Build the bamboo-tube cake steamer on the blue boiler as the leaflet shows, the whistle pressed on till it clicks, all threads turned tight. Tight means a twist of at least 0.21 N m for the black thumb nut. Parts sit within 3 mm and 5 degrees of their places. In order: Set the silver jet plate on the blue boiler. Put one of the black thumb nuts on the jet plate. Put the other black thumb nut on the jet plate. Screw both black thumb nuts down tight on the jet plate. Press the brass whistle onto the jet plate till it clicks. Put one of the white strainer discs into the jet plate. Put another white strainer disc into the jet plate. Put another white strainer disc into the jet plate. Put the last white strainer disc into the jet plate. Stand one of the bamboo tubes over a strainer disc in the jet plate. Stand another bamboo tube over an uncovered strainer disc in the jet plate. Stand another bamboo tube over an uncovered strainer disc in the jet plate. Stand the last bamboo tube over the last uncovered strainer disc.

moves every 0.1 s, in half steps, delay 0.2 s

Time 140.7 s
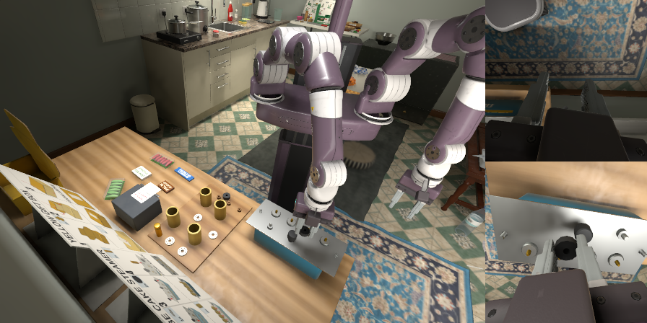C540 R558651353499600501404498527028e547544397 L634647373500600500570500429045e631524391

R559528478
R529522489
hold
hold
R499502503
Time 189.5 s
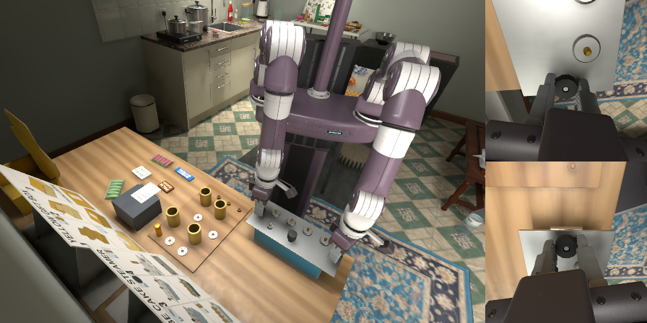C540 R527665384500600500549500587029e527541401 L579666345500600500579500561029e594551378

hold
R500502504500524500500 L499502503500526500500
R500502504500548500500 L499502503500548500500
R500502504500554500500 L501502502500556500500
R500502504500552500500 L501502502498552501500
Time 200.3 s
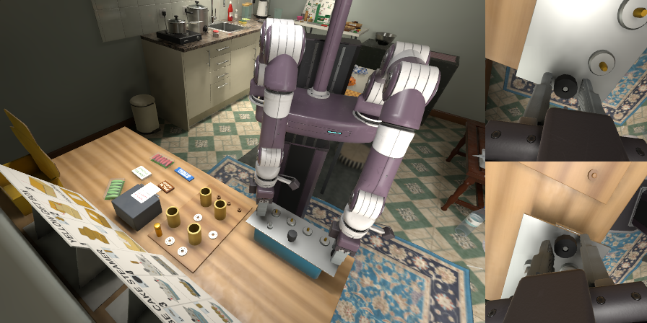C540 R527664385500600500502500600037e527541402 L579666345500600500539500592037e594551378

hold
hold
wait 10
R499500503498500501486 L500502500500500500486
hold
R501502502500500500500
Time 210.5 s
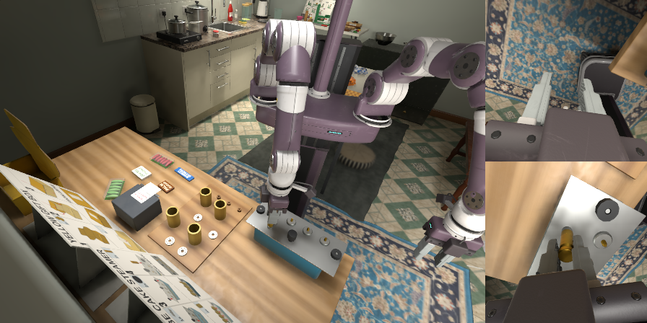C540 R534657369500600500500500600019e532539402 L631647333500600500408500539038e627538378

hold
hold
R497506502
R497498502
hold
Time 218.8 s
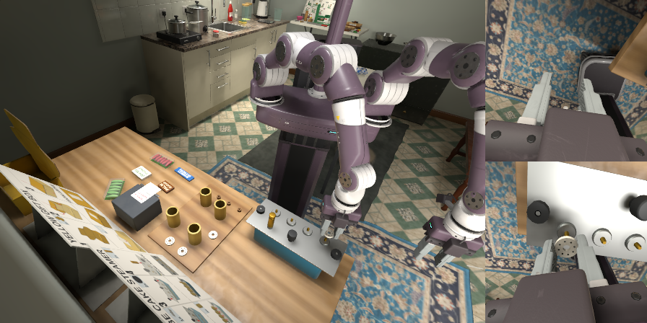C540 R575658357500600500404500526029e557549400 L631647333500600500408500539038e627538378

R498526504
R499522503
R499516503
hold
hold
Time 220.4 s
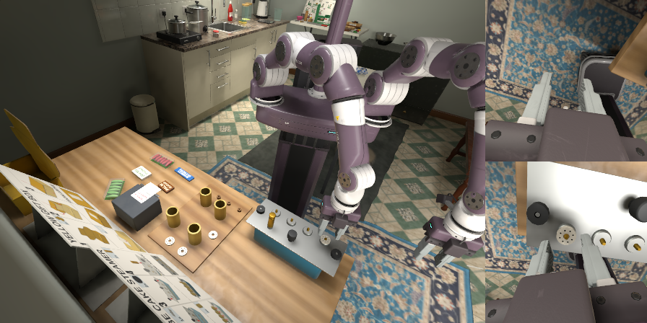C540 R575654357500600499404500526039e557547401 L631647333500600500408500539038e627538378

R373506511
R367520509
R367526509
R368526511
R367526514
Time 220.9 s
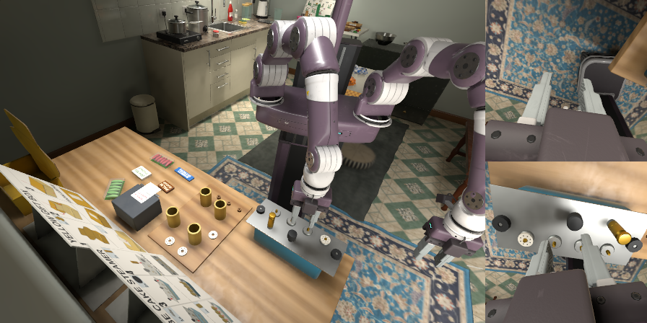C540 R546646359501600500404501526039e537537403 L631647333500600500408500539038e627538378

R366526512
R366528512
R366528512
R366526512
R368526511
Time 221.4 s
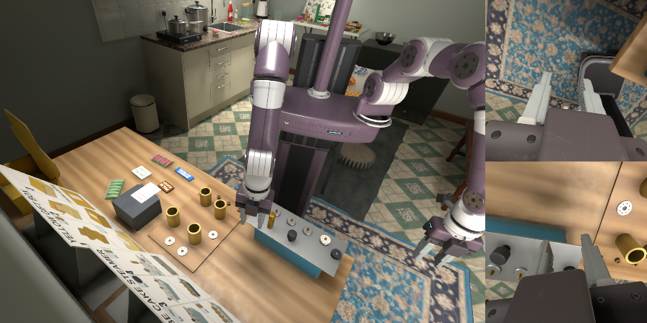C540 R511653361501600500404501526039e515542401 L631647333500600500408500539038e627538378

R368526511
R366526512499500503503
R367526514
R374530512
R393554510
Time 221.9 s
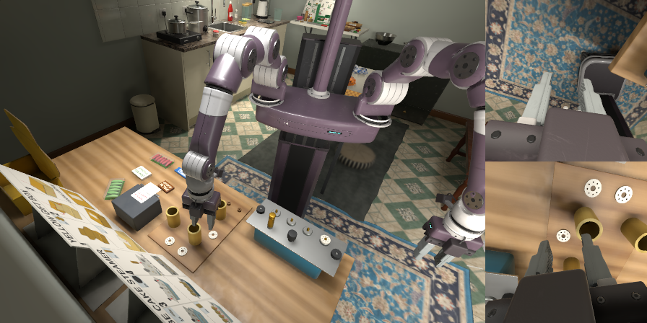C540 R475659363501600500404501526042e494553404 L631647333500600500408500539038e628538378

R421578509
R457578506
R485564502
R499536503
R502514503
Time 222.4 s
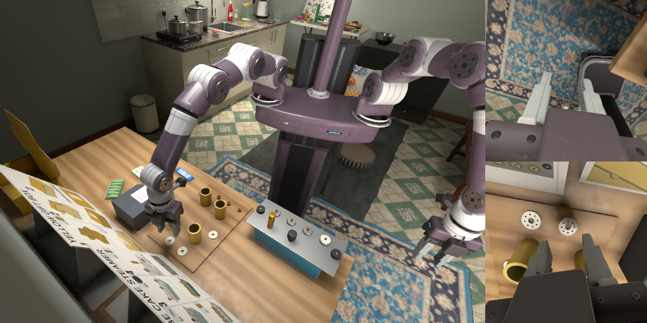C540 R454674364501600500404501526042e483570405 L630647333500600500408500539038e627538378

hold
hold
R499514498
R498526497
R499532498
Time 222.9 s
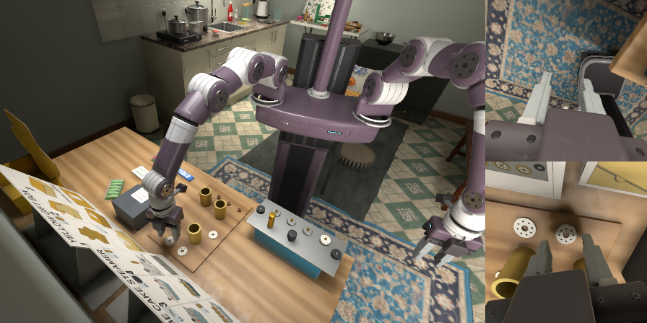C540 R454678365500600500404500526042e483574405 L631647333500600500408500539038e627538378

R499528498
R500518500
R501508502500500500477
R501504502
hold
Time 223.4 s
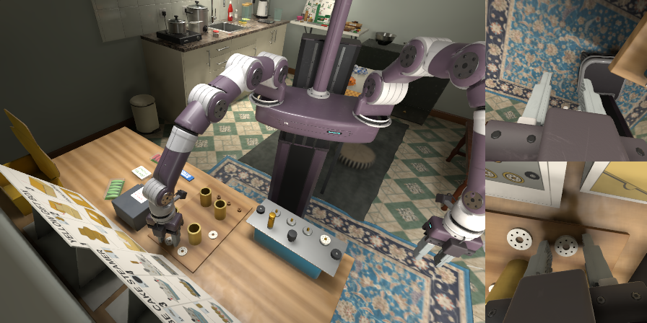C540 R453685364500600500404500526042e483581404 L631647333500600500408500539038e627538378

hold
R501498502
R501478502
R503450501
R508416502
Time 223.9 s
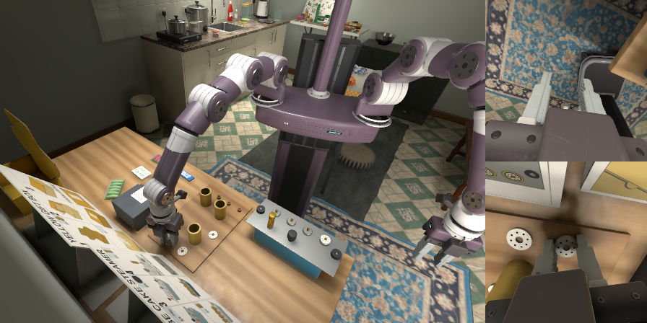C540 R454684364500600500404500526029e483581404 L631647333500600500408500539038e627538378

R518394503
R552400503
R586420503502500499500
R609446501
R621468502
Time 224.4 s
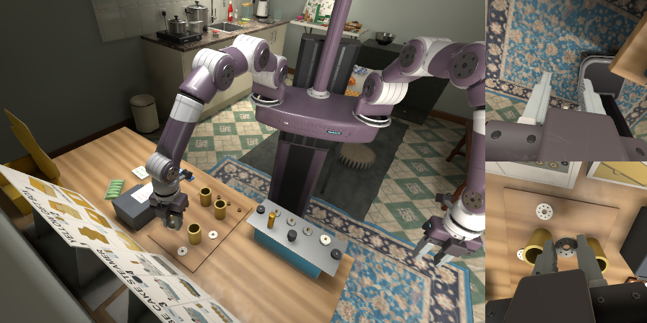C540 R461661364499600499404500526029e487558405 L631647333500600500408500539038e627538378

R627480504
R627484504
R627484504
R628484505
R628486505
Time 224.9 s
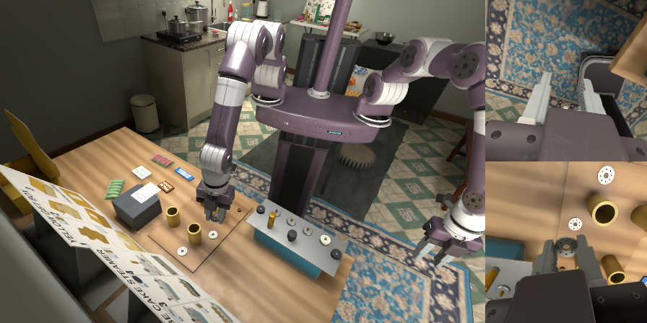C540 R494653364499600500404499527029e506542404 L631647333500600500408500539038e627538378

R628486505
R629484503
R627484504
R627486504
R627490504
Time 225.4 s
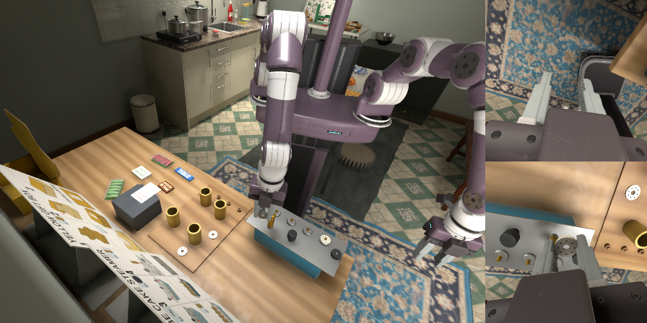C540 R529648365499600500404499526029e528535405 L631647333500600500408500539038e627538378

R623506504
R613528503
R575544503
R535550504
R512534504
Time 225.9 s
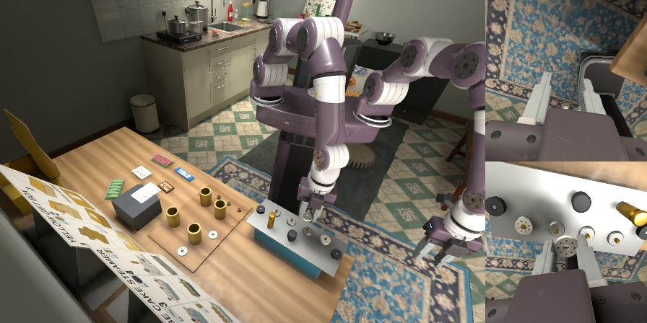C540 R561650366499600500404499526029e548537406 L631647333500600500408500539038e627538378

hold
hold
R499502503
R500506500
R499520503
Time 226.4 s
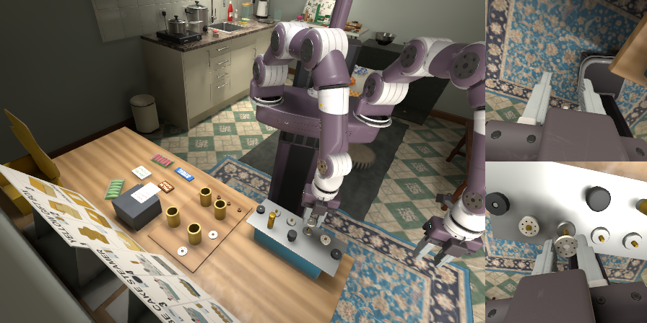C540 R563655366500600500404500526029e551542404 L631647333500600500408500539038e627538378

R498536504
R498536504
R498530504
R499526503
R499524503
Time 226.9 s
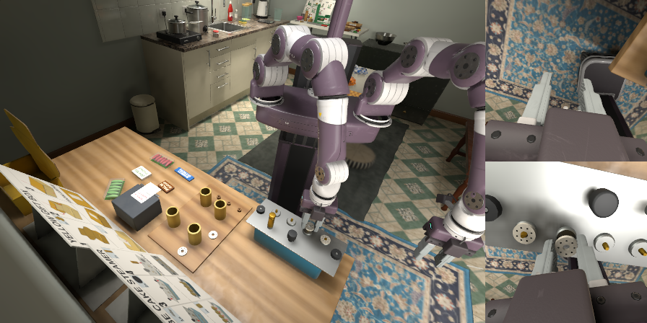C540 R563662366500600500404499526029e552547402 L631647333500600500408500539038e627538378

R499516503
hold
hold
R499502503500500500510
hold
hold
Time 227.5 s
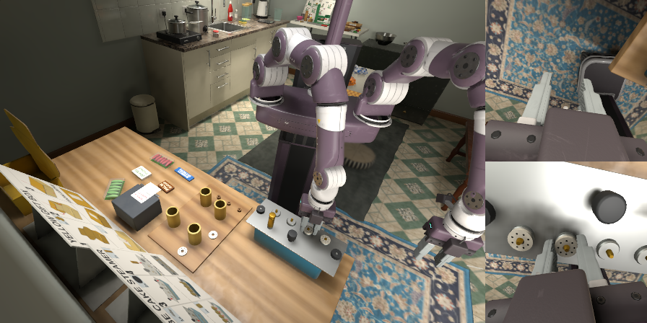C540 R564665366500600500404500526029e552550400 L631647333500600500408500539038e627538378

hold
R497496502
R497476502
R494450501
R471424499
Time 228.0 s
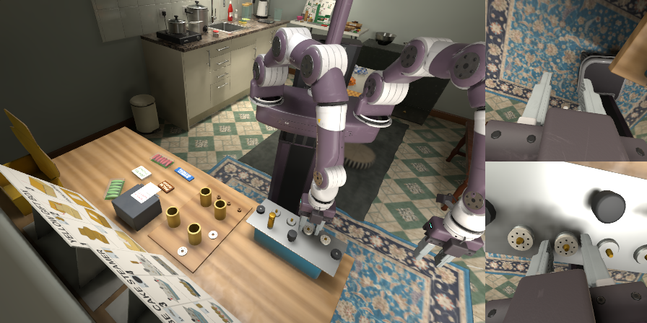C540 R563663366500600500404500526039e552548401 L631647333500600500408500539038e627538378

R441416496500498500500
R406444492500496500500
R379482488500494500500
R368506488503494501500
R367516486501494502500
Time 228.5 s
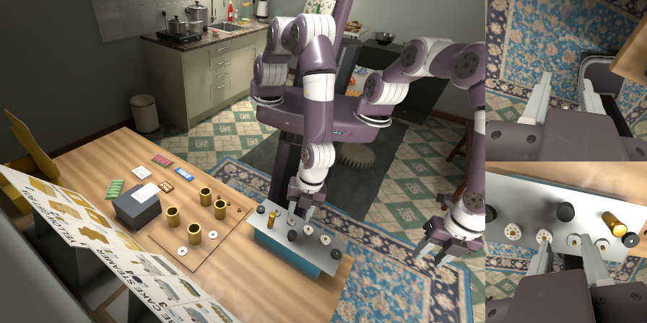C540 R548647365500600499403501524039e543536405 L631647333500600500408500539038e627538378

R368520488499492503500
R367520491499492503500
R366518489499494503500
R368520488499494503503
R368520488499494503500
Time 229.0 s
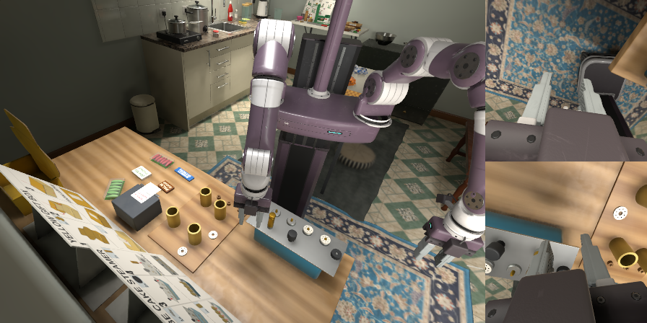C540 R513651360501600500402501518039e521540402 L631647333500600500408500539038e627538378

R366522489499494503500
R371530489499494503500
R379544490499494503500
R404574494499494503500
R433598494
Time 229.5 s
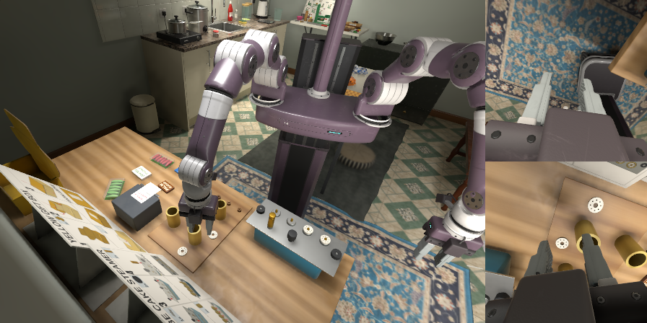C540 R478658356501600501401501512042e500551401 L631647333500600500408500539038e627538378

R464592499
R488568500
R499538503
hold
hold
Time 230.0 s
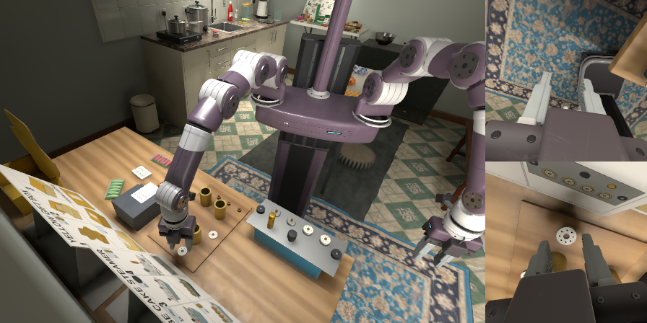C540 R465678355500600501400500510042e491575399 L630647333500600500408500539038e627538378

R500502500
hold
R500504500
R501512502
R499522503
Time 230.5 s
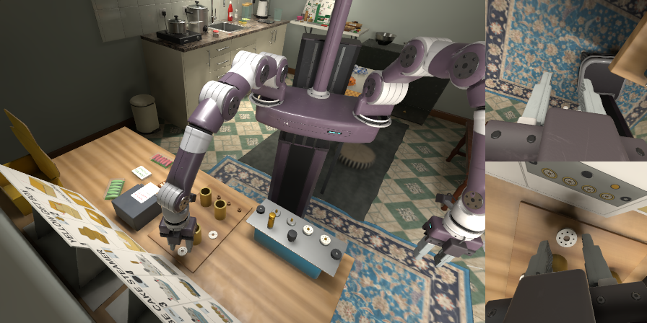C540 R465679355500600500400500510042e491576399 L631647333500600500408500539038e627538378

R499528503
R500526500
R500518500
R501510502499500498478
hold
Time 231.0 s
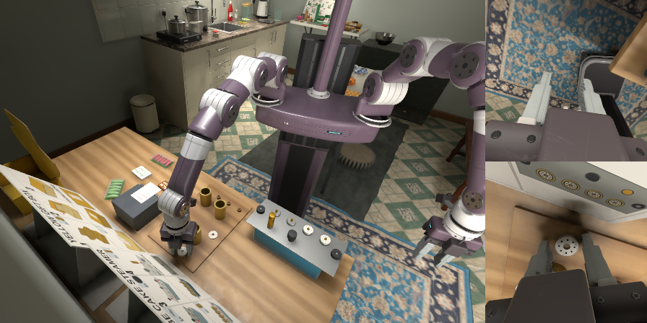C540 R465685355500600501400500510042e491582399 L631647333500600500408500539038e627538378

hold
hold
R499498503
R498476501
R501450502
R507416503
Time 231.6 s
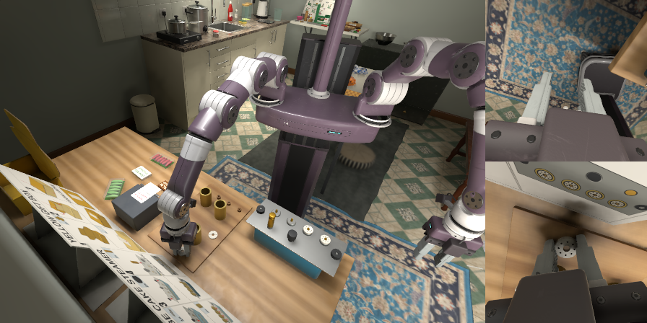C540 R465685355501600500400501510028e491582399 L631647333500600500408500539038e627538378

R518398506
R555412513
R595440521
R615458525
R620466527
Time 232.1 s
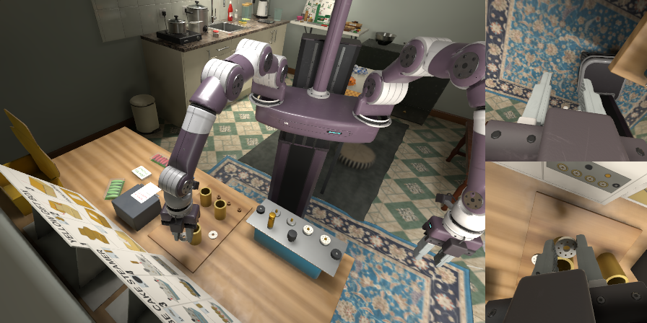C540 R471664356500600499400500510028e494560401 L631647333500600500408500539038e627538378

R621468528
R619468529e571436508 Le499496503
R619468529
R621470528
R621470528
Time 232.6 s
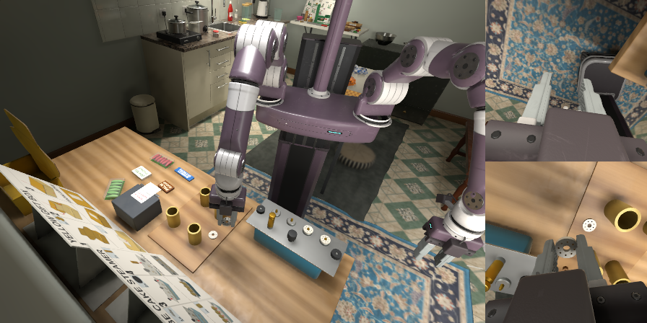C540 R506653364499600500400499510028e517538403 L631647333500600500408500539038e627538378

R621468528
R619470529
R617476529
R599508523
R575544519
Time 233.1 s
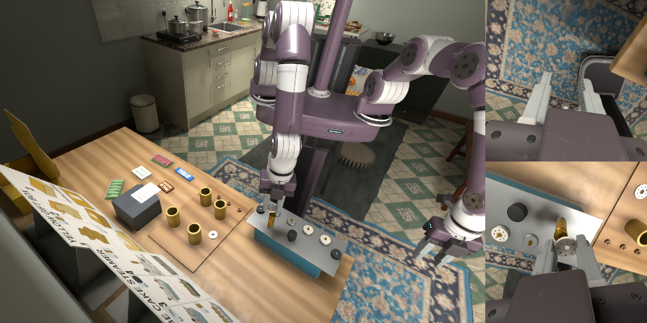C540 R535645371499600500401499510028e533530408 L631647333500600500408500539038e627538378

R542560511
R514556503
R501536502
hold
hold
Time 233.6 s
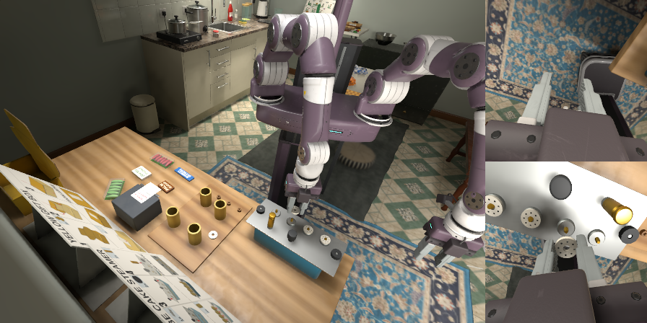C540 R552654374500600501400500510028e544536406 L631647333500600500408500539038e627538378

hold
R499520503
R498538501
R498538501
R498530501
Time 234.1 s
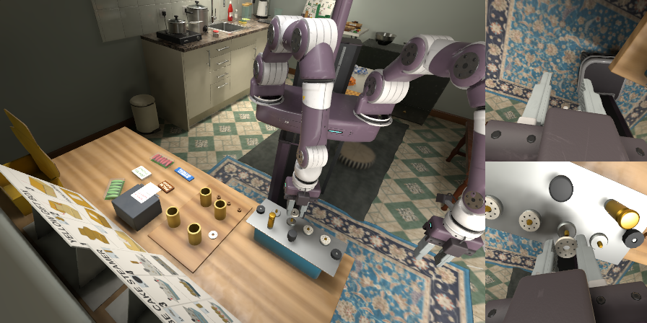C540 R552657375500600500400500510028e545539405 L631647333500600500408500539038e627538378

R498526504
R499524506
R499514503
R498506501
R498502501500500500490
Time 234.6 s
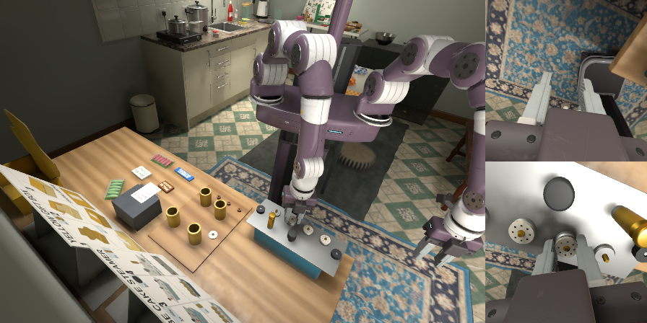C540 R552665375500600500400500510028e545546401 L631647333500600500408500539038e627538378

hold
R499502503
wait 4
R497502502
hold
hold
hold
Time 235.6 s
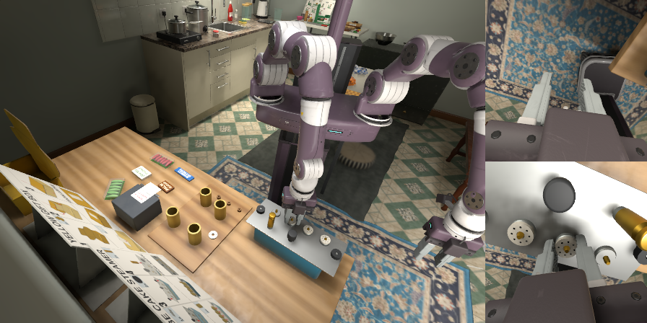C540 R552665375500600500400500510027e545546401 L631647333500600500408500539038e627538378

R499502503500500500511
hold
hold
hold
R499488503
R499464503
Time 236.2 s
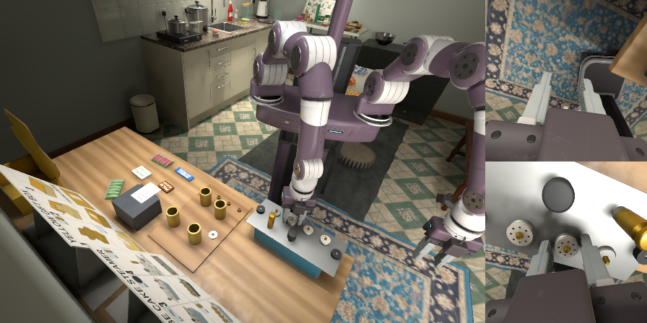C540 R552665375500600500400500510038e545546401 L631647333500600500408500539038e627538378

R494434501
R485406502
R456418501500506500500
R414462497500518500500
R382498496500524500500
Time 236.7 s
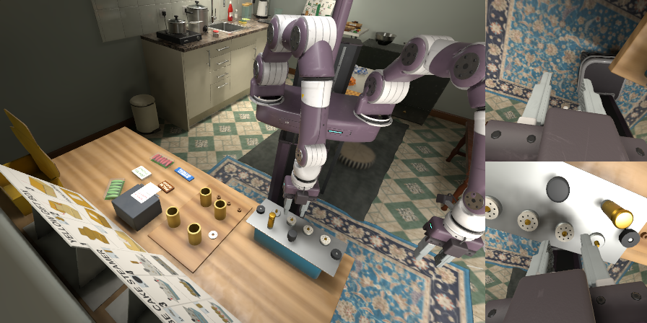C540 R550651375500600500400500510038e543534407 L631647333500600500408500539038e627538378

R372514495501526502500
R373518496501526502503
R374516498501524502500
R372516499501524502500
R371518497499524503500
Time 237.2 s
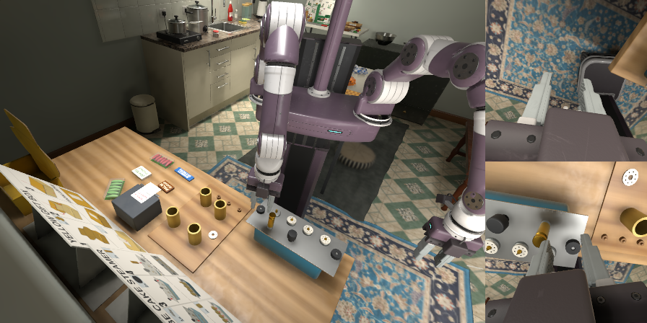C540 R518649373501600500405501532041e520533407 L631647333500600500408500539038e627538378

R386534498499522503500
R412562498499518503500
R443576500499512503500
R474572500
R494550501
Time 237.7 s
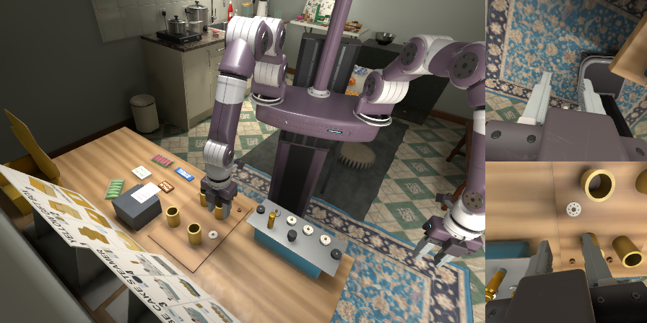C540 R491657371501600500413501549041e505542405 L631647333500600500408500539038e627538378

R500522504
R500506504
hold
hold
R500518500
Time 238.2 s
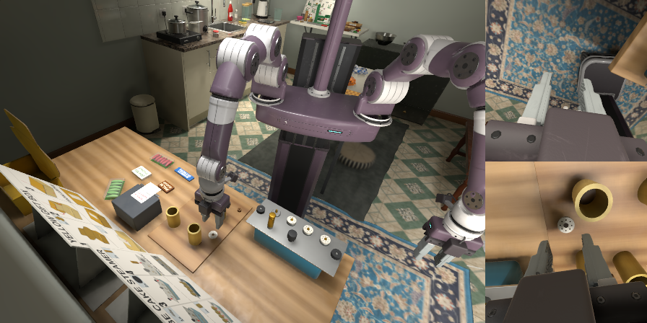C540 R488667371500600500414500551041e502551403 L631647333500600500408500539038e627538378

R499534503
R499542503
R499542503
R499542503
R498542501
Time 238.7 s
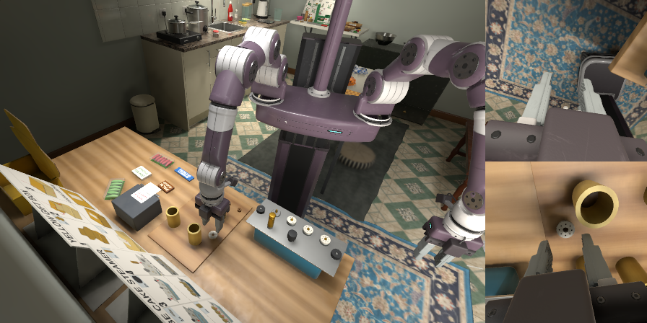C540 R488674371500600500414500551041e501558401 L631647333500600500408500539038e627538378

R501542502
R501536502
R500522500
R499510503498500501478
hold
